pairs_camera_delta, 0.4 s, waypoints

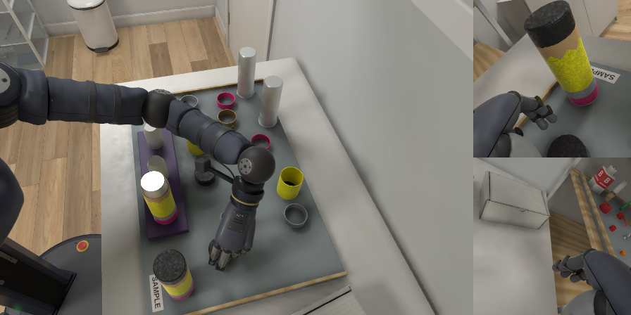R -169 348 386, -2 56 83, 98 19 -11, 96, tips 15 -12 123, 21 106 124, 4 106 125, -13 107 122, -28 104 102. L -35 196 714, -19 53 83, 22 -80 56, 68, tips 15 -5 124, 23 -89 126, 6 -88 125, -10 -40 66, -21 -39 59. Base. Camera 772, 2 -56 -83

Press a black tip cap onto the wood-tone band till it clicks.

R: position x=+0 y=+0 z=+0 | L: position x=+0 y=+13 z=+19 grip=-2 thumb thumb_x=+0 thumb_y=-2 thumb_z=+0 index index_x=+0 index_y=+1 index_z=+0 middle middle_x=+0 middle_y=+2 middle_z=+0 ring ring_x=+0 ring_y=+0 ring_z=+0 little little_x=+0 little_y=+0 little_z=+0 | base forward=+0 left=+0 turn_left=+0.0
